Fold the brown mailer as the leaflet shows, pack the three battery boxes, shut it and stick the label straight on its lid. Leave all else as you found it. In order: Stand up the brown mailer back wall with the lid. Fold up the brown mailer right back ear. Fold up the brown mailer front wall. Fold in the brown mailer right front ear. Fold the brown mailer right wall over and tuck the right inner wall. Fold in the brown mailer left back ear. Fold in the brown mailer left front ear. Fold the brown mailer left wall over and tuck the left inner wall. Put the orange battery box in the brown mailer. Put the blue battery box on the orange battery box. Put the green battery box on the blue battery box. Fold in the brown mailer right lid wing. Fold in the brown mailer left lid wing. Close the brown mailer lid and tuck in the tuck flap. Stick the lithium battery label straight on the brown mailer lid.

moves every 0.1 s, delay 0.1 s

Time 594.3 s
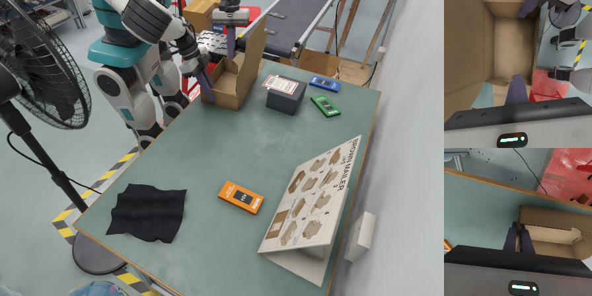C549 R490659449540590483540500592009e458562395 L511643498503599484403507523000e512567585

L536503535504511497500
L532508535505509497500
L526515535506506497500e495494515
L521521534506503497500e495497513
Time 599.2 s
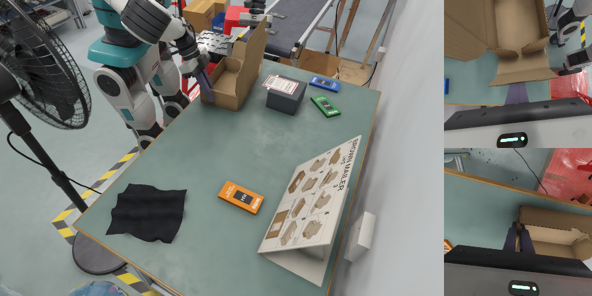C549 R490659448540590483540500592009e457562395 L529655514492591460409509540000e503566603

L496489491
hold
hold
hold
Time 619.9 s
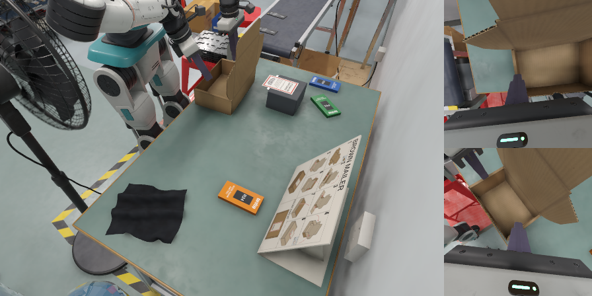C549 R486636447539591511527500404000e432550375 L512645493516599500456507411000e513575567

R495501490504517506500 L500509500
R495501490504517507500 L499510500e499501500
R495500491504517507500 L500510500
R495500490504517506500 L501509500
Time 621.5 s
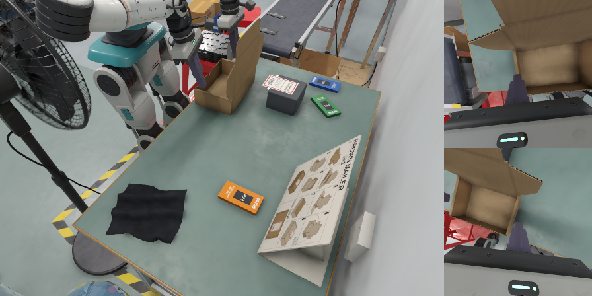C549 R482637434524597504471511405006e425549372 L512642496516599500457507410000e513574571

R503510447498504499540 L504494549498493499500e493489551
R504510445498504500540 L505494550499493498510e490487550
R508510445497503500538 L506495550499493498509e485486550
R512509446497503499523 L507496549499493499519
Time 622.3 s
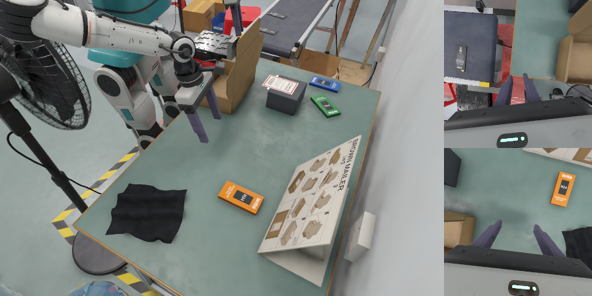C549 R492645388526596495461506408090e411547369 L519638539521598498477503403033e496560614

R521509450497504499500 L514499549499494499500
R521508449497504499500 L514499548499494498514
R521508449497504499500 L514500549499494498500
R521509449497504499500 L514499549499494499515
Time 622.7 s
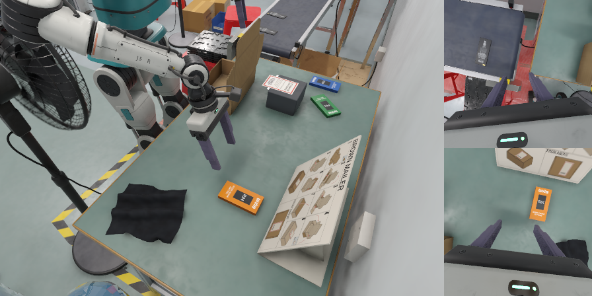C549 R501649366526596490456503410090e417549370 L524638561524597498486502401061e480550628

R521509449497504499500 L514499549499494499500
R520508453497503499500 L514499548499494499514
R513504471e519506505 L514499549499494498500
Re507499502 L513499546499494498500
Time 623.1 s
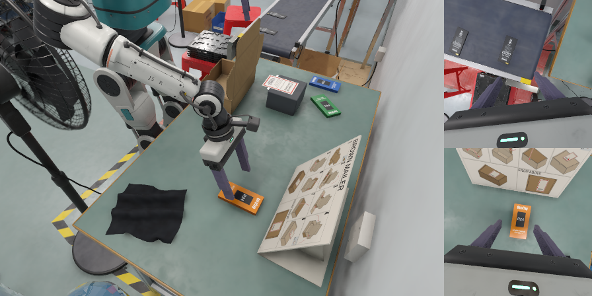C549 R509652348526596487452501412090e427553373 L530637582525597499495500400090e467540634

L507499529
hold
R500502500
hold
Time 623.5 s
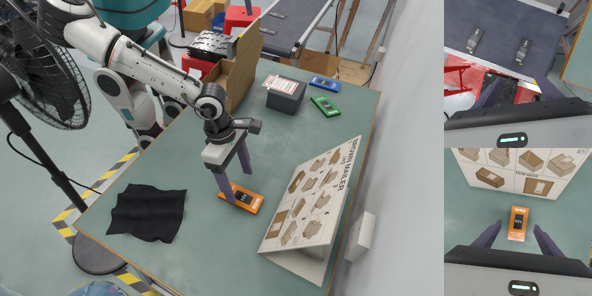C549 R509652348527595486452500412090e427553373 L532637590526596499498499400090e464538635

R500500500
hold
R502508499500501500493
R504523498
R504530498500500500490
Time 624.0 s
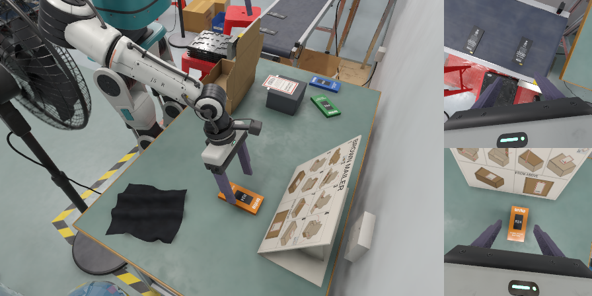C549 R510655347527595486452500412090e429555375 L532637590526596499498500400090e464538635

R503527498
R502517498
R501507499
R500502500499500500500
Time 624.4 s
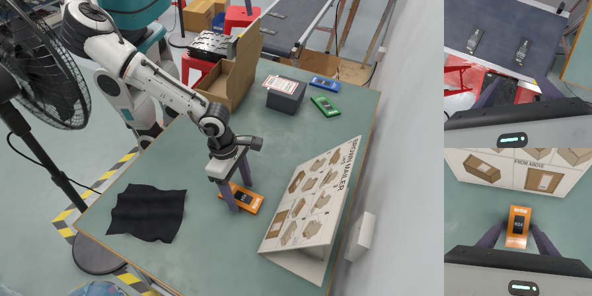C549 R511665347527595486452501412080e433561377 L532637589526596499498500400090e464538635

hold
hold
R500499500500500500460
R500499500500500500460
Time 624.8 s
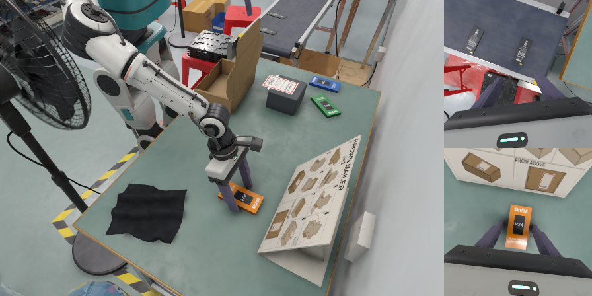C549 R511665347527595485452500412080e433561377 L532637589526596499498500400090e464538635

R500500499500500500460
R500500499500500500460
R500500500500500500490
R500500500500500500490
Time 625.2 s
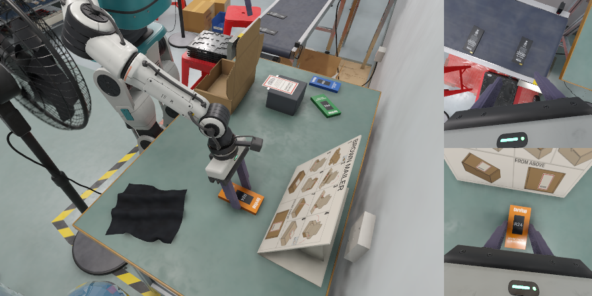C549 R511665347527595485452500412057e433561377 L532637589526596499498500400090e464538635

R500500500500500500490
hold
R500495501
R499485501
R498475501
R496470502
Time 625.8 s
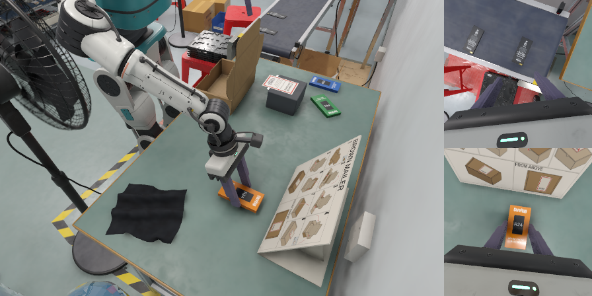C549 R511659347527595485452500412057e430557375 L532637589526596499498500400090e464538635

R496475502e491484493
R498487501
hold
hold
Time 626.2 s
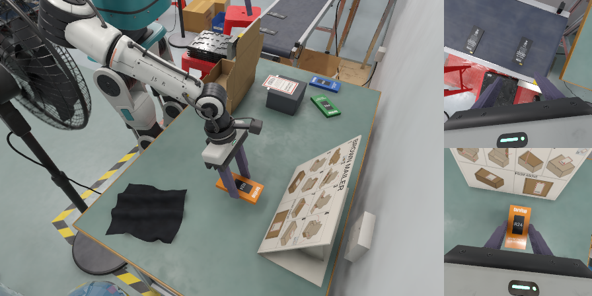C549 R510652347527595485452500412057e427553373 L532637589526596499498500400090e464538635

hold
R490497520
R479493540
R473490548500499500500
R473491548
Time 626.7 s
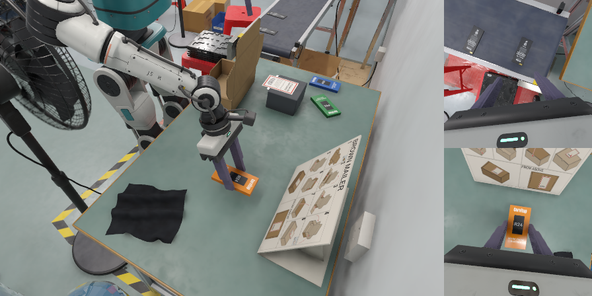C549 R504650358527595485452499412057e418549371 L532637589526596499498500400090e464538635

R474492547
R474492547
R474491547501499500500e483494498
R473492548
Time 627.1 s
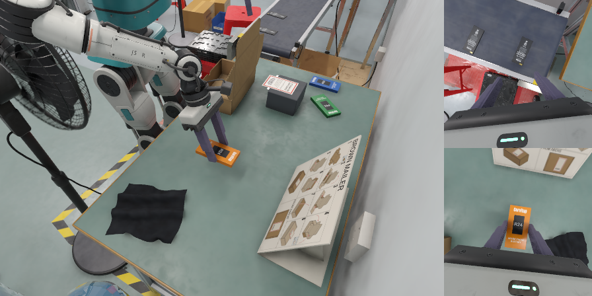C549 R492646379527595485453500412057e409547369 L532637589526596499498500400090e464538635

R474492548
R475492548500499501500
R479492549
R485493551
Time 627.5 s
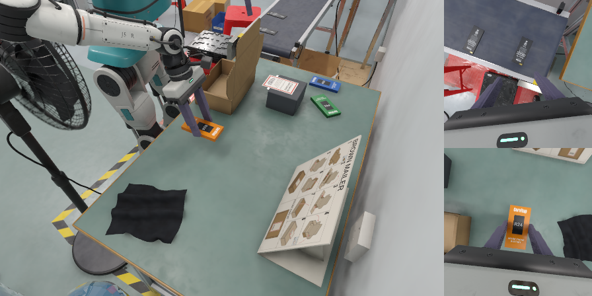C549 R481643399527595485454500411057e407548369 L532637589526596499498500400090e464538635

R495495552e534505503
R505497553501499500500
R514499551
R521500550
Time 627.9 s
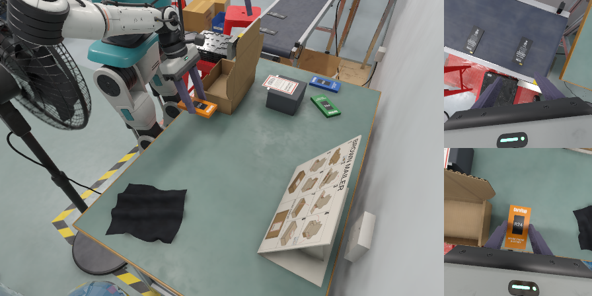C549 R480641422528595486454500411057e426552373 L532637589526596499498500400090e464538635

R525500548500499500500e559510526
R527501548e556509531
R527501547501499500500e549510535
R527501547e544510538
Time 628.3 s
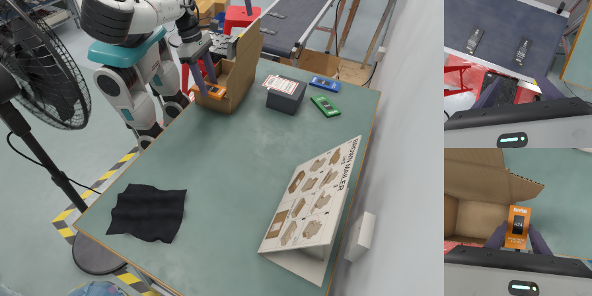C549 R490641443527595486455499411057e450556387 L532637590526596499498500400090e464538635

R527501547e539510539
R526504545e534510540
R519516534
R512529521
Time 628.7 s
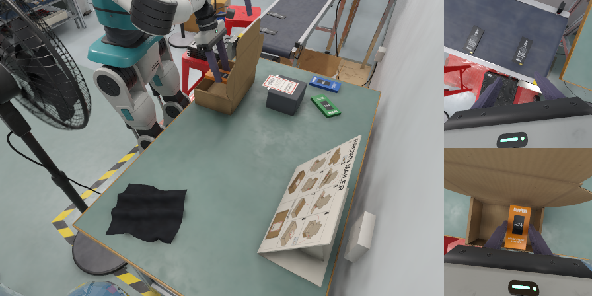C549 R501643463527595486455500411057e465561403 L532637590526596499498500400090e464538635

R506537510 L500500500
R501539503500499499500
R499534500e497516506
R499526499 L500500500
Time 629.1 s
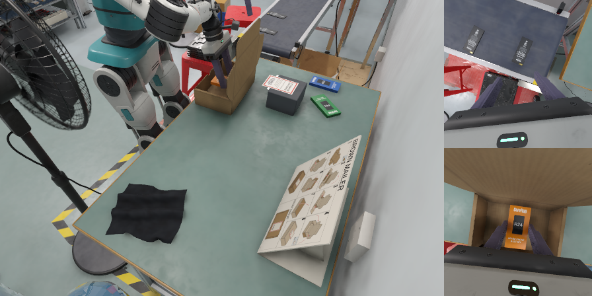C549 R503659467527595486456500410057e465570409 L532637590526596499498500400090e464538635

R500514499
hold
hold
hold
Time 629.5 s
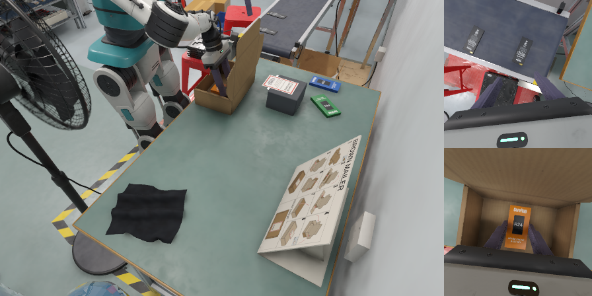C549 R503664467528595487456500410057e464572409 L532637590526596499498500400090e464538635

hold
hold
R500500500500500500519
hold
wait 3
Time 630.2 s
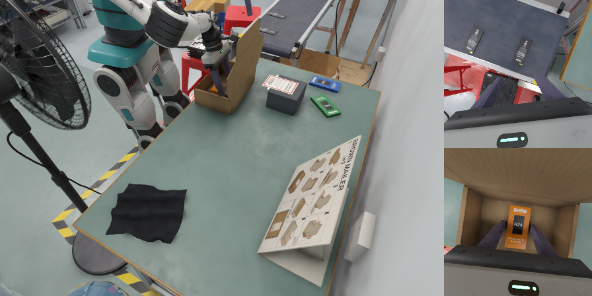C549 R503664467528595487456500410076e464572409 L532637590526596499498500400090e464538635

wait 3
R500496500
R500480500
R501462500500500500496
R500453500e505474492
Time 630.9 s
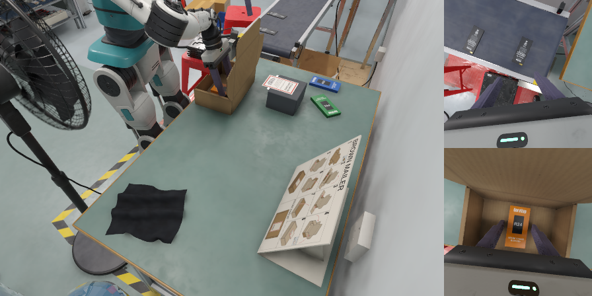C549 R503658467528595487456500410076e465568407 L532637590526596499498500400090e464538635

R499452501500500501483e506472494
R498453504e506474497
R496453505500500500467
R496453506
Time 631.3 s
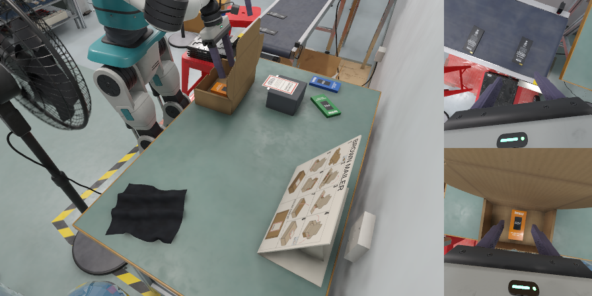C549 R503637468528595487456501410076e467557405 L532637590526596499498500400090e464538635

R496453506499500500460
R496453507499500501465e507476505
R495454508500501501470e506474504
R495454508e506473506
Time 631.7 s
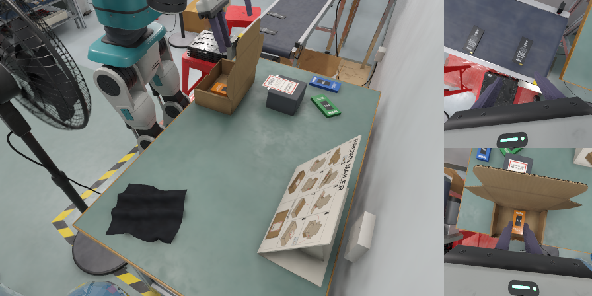C549 R501616471528595487456500410016e469546406 L532637590526596499498500400090e464538635

R495457507
R497473504
R500491501
hold
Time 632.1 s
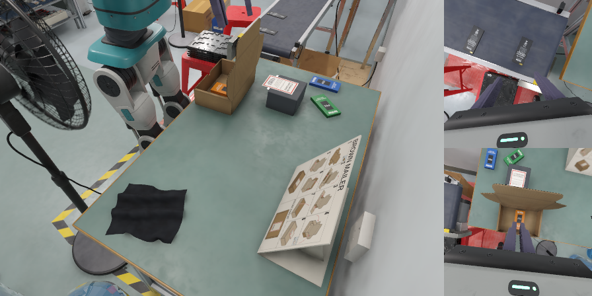C549 R499601473527595487456500410009e470540408 L532637590526596499498500400090e464538635

hold
hold
hold
B500500497
B500500486
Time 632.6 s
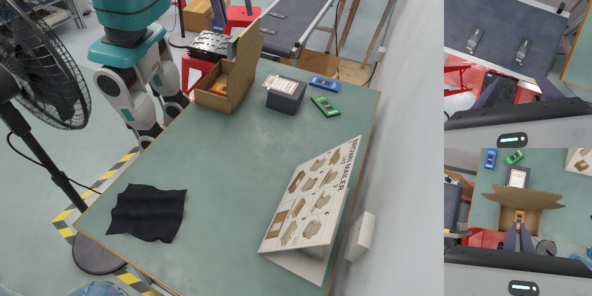C549 R499602473527595487455500410009e470540408 L532637589526596499498500400090e464538635

B500500471
L501500499 B500500456
R499500499 B500500444
R499500499 B500500436
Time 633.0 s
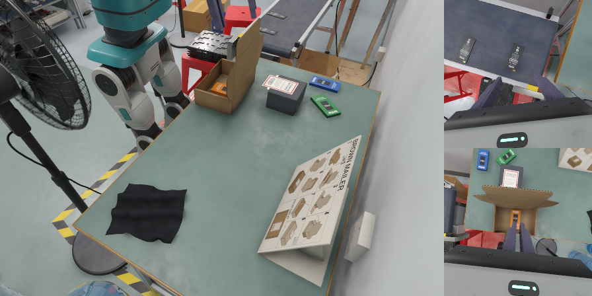C549 R495602464526595484447500415009e457540401 L540637577526596496487500401090e480538627

L500499499 B500500431
B500500429
L500500499 B500500430
B500500436
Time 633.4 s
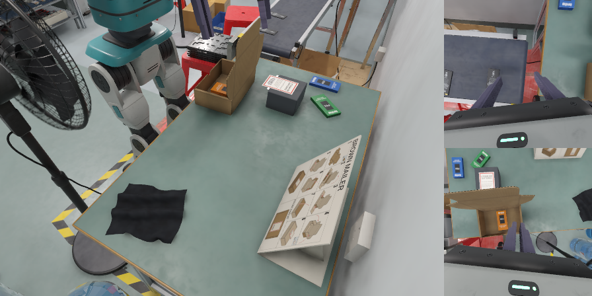C549 R484602448522595479430500428009e434540394 L551637548525597491467500406090e504539610

B500500445
L500500501 B500500457
B500500470
L500500501 B500500485
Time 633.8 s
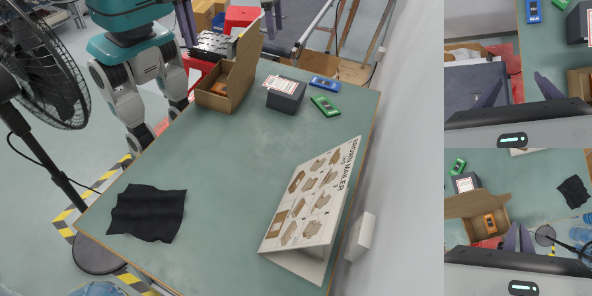C549 R474602437518595476420500440009e418540392 L556637526523597488453500412090e517539596

R501500501 L500500502
hold
hold
hold
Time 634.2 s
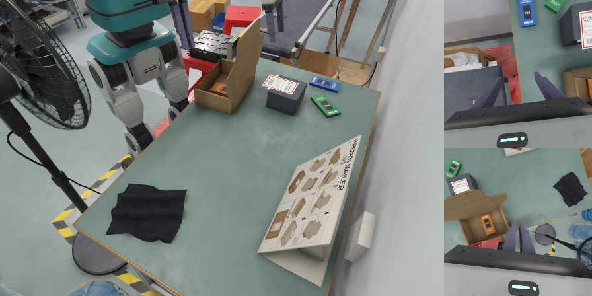C549 R473602437518595476419500441009e417540392 L556637524523596487452500413090e517538596

L515505485500500501500
L529510471501500501500
L535512464501500502500
L535511464501500502500
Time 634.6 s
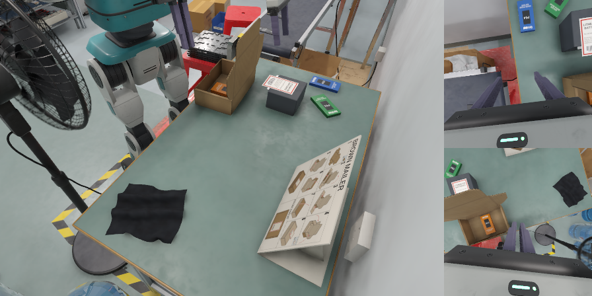C549 R473602436518595476419500441009e417540392 L564640516521597488451500413090e525547587

L534511465501500501500
L534512465501500501500
L535512465501500501500
L535511464501500501500e515518452
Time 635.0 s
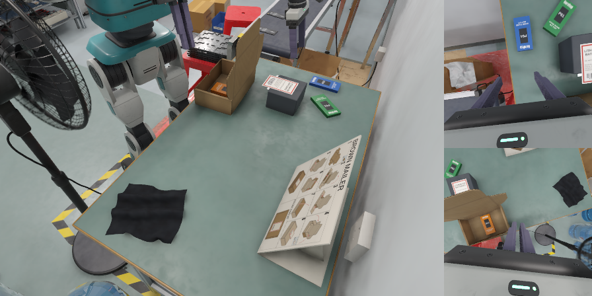C549 R473602436518595475419500441009e417540392 L580645501518598489452499412090e534558569

L535511465501500501500
L535511465
L532511468501501500500
L529509471501501500500
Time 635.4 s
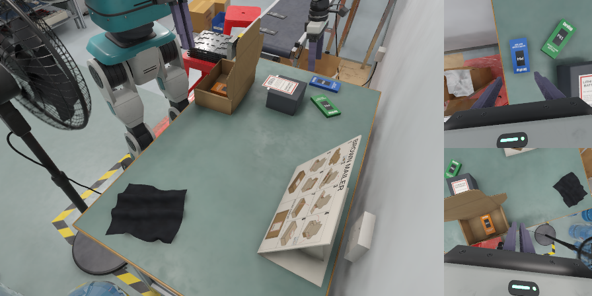C549 R473602436518595475419500441009e417540392 L595650486515598491451499413090e538565545

L522507478
L512503489
hold
hold
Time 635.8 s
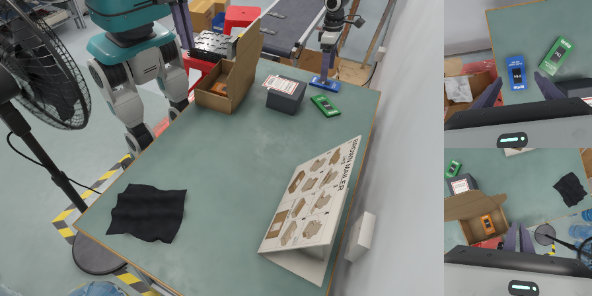C549 R473602436518595476419500441009e417540392 L602653479515599491451500413090e537566533

hold
hold
hold
L500500501
L500500501
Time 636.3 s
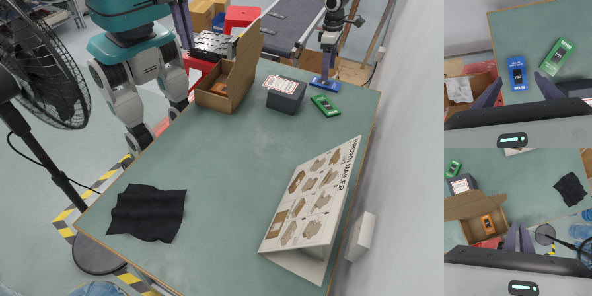C549 R473602436518595476419500441009e417540392 L602653479515598491451500413090e538566533

L500500501
hold
hold
L502515500500500501493
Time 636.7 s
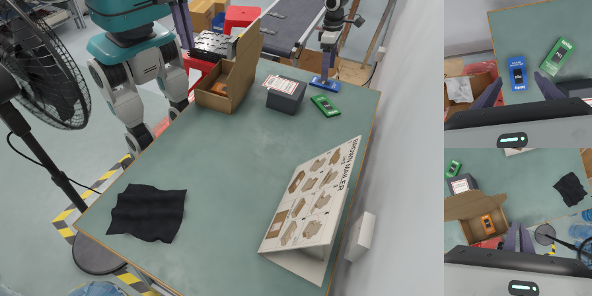C549 R473602436518595476419500441009e417540392 L602652479515598491451500413090e538566534

L504530499500500501490
L503531498
L502523499500500499500
L502512500
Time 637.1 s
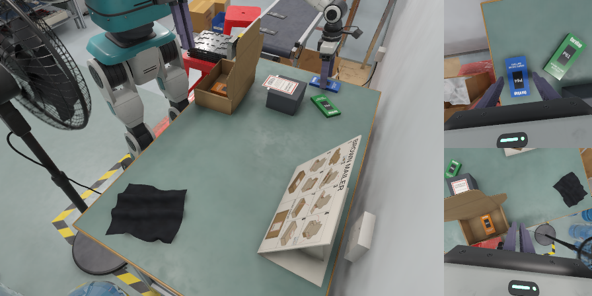C549 R473602436518595476419500441009e417540392 L603664479514599491451499413080e534572523

L501504500
hold
hold
hold
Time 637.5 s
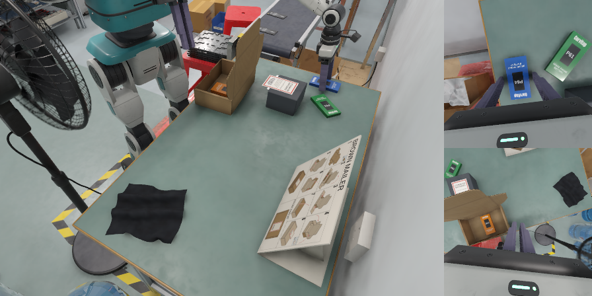C549 R473602436518595476419500441009e417540392 L603665479515598491451500413080e534572522

hold
L500500500500500500460
L500500500500500500460
L500500500500500500460
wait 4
L500500500500500500460
L501500500500500500460
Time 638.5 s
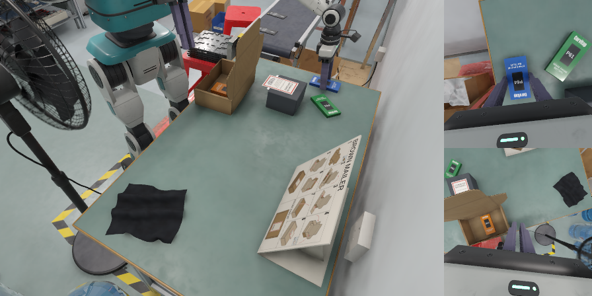C549 R473602436518595476419500441009e417540392 L603665479515598491451500413057e534572522

L501500500500500500490
L500500500500500500490
L500500500500500500490
L500494500
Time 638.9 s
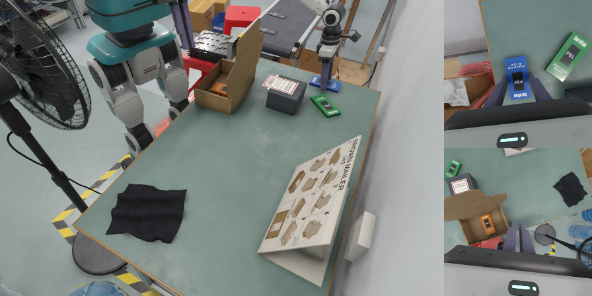C549 R473602436518595476419500441009e417540392 L604665479515598491451500413057e533572522

L500485500
L499476501
L497469502
L497474502e508485518
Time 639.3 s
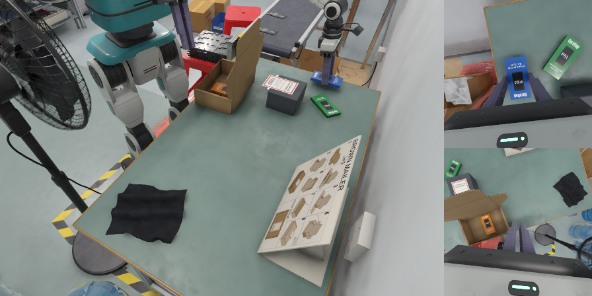C549 R473602436518595476419500441009e417540392 L603656479516598491451500413057e537568531

L499487501
hold
hold
hold
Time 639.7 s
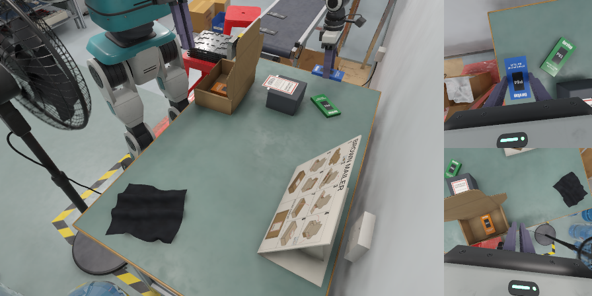C549 R473602436518595476419500441009e417540392 L603653480515598491451500413057e537566533

L488497512
L475494525
L467492535500500500500
L464491537
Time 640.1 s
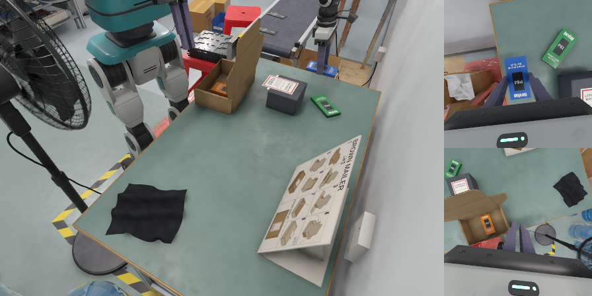C549 R473602437518595476419500441009e417540392 L594650488516598491451500413057e538564551

L462491538
L461492538500499502500
L461492538
L461492538
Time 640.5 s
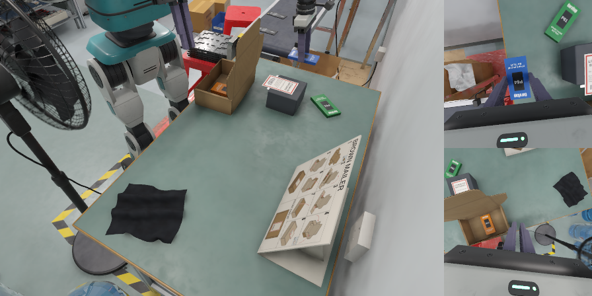C549 R473602436518595476419500441009e417540392 L578647504516598491452500412057e533556573

L459492536
L456493532501499501500
L452495527
L450497521500499500500
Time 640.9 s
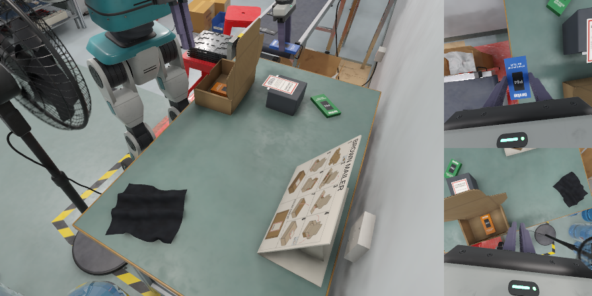C549 R473602436518595476419500441009e417540392 L559644518516598492453500412057e525546588

L448498515
L447499508500499501500
L448499498
L450499486500499501500
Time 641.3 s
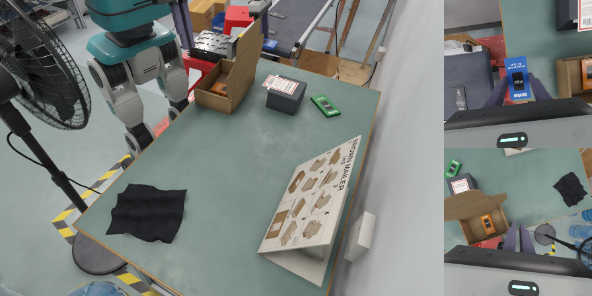C549 R473602436518595476419500441009e417540392 L536643521516598491454500411057e520541593

L456500474
L464500462500499501500
L471499455e524538458
L476498452e523535448
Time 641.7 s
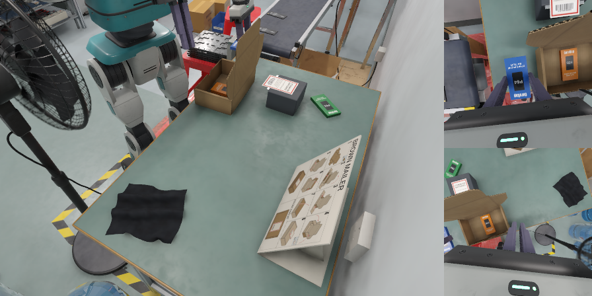C549 R473602437518595475419500441009e417540392 L520643506515599492455500411057e529554581

L478498451
L478499451500500500500
L478499450
L478499450
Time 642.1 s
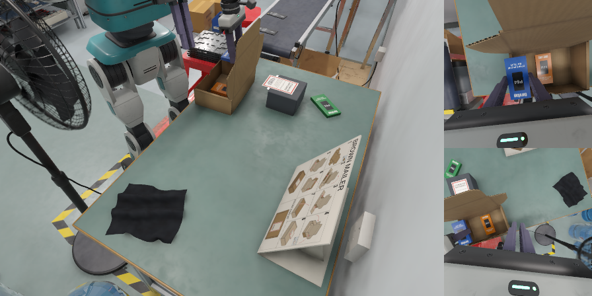C549 R473602436518595475419500441009e417540392 L510642484515599493455500410057e535568555

L480504454
L483514461
L488525473499500500500e492516471
L494534488e492514488
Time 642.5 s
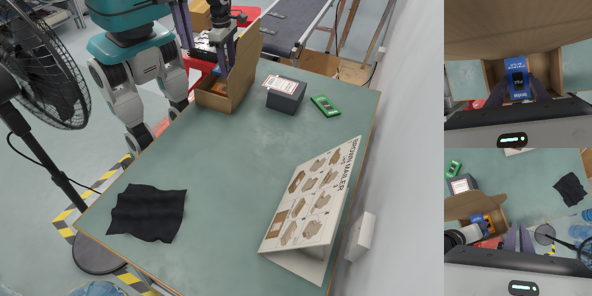C549 R473602436518595476419500441009e417540392 L503648467516599493456500410057e533577536

L499535498e493513500
L500530501e494511503
L500520501e496507502
hold
